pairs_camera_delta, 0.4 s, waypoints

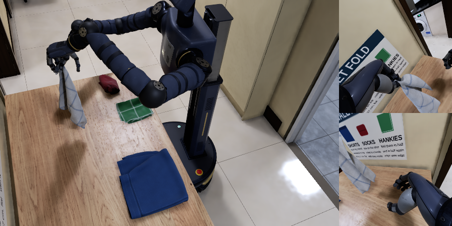R -468 -199 1566, 31 95 7, -90 32 -31, 48, tips 15 15 124, 21 78 125, 4 78 125, -13 79 121, -27 81 109. L -428 -182 1269, -26 66 71, 97 20 17, 0, tips 13 -40 124, 22 -49 125, 2 -49 125, -12 -47 121, -27 -48 109. Base. Camera 2046, 6 -67 -74

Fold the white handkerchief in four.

R: position x=-6 y=+9 z=-15 rotation rx=-3.0 ry=-2.5 rz=-6.4 grip=-1 thumb thumb_x=+0 thumb_y=+0 thumb_z=+0 middle middle_x=+0 middle_y=+0 middle_z=+0 ring ring_x=+0 ring_y=+1 ring_z=+0 little little_x=+0 little_y=-1 little_z=+0 | L: position x=+7 y=+2 z=-1 rotation rx=-1.0 ry=+10.5 rz=+11.2 thumb thumb_x=+7 thumb_y=-32 thumb_z=-16 index index_x=-4 index_y=+20 index_z=-9 middle middle_x=+3 middle_y=+9 middle_z=-4 little little_x=+0 little_y=+0 little_z=+0 | base forward=+0 left=+0 turn_left=+0.0
